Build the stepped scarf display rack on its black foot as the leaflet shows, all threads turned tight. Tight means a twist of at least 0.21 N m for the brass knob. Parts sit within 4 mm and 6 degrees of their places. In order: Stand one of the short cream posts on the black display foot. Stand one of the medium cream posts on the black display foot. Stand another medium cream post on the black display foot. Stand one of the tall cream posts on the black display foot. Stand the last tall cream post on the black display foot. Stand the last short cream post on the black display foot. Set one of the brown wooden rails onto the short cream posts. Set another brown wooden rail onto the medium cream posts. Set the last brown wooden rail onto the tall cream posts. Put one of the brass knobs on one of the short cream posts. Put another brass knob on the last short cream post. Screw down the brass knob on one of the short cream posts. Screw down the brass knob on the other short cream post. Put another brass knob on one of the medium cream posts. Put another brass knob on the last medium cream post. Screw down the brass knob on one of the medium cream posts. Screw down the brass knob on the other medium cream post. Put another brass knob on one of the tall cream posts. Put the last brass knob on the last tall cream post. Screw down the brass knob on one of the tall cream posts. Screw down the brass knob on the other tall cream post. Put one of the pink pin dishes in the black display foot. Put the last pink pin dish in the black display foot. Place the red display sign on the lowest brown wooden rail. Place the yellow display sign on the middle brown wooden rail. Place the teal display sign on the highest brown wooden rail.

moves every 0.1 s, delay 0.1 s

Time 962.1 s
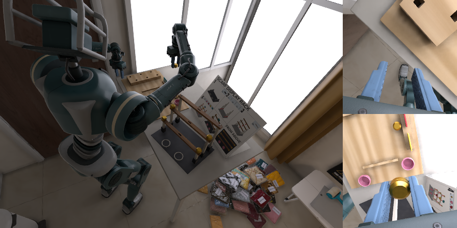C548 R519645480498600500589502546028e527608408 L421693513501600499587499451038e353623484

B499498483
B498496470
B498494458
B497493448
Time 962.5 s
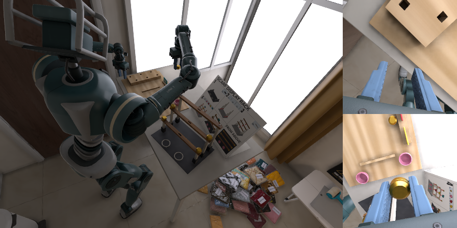C548 R524645475498600500591501542028e529609402 L428693512501600499585499447038e359623487

B496492439
B495491433
B495490427
B495490424
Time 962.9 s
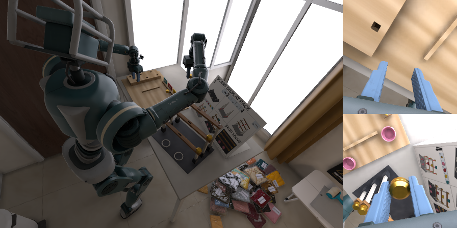C548 R543645451498600501597502525028e535609379 L455693505500600499574499432038e383623492

B495490423
B495490424
B495491428
B496491433
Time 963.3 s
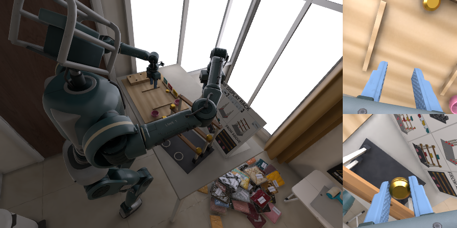C548 R561645417498600501600502502028e536609348 L488693489500600499556499417038e414623493

B496492440
B497493449
B497495459
B498496471
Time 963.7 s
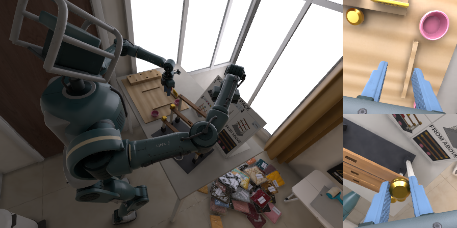C548 R569645386499600502599502483028e532609324 L510693471500600499540499408038e439623489

B499498483
hold
hold
hold
